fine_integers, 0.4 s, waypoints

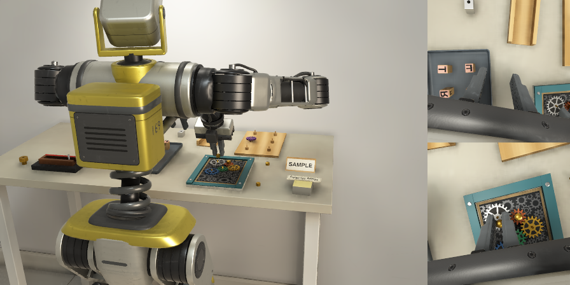R 388 -95 853, 39 0 -92, 0 -100 0, 12. L 481 65 904, 39 -10 -91, -24 -97 0, 40. Base. Camera -914 -451 1387, 90 26 -35, 26 -96 -3
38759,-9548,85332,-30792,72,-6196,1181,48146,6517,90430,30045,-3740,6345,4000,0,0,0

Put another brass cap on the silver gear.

38413,-9114,84140,-30775,69,-6165,33,48149,6509,90439,30040,-3741,6350,4000,-1,2,-3
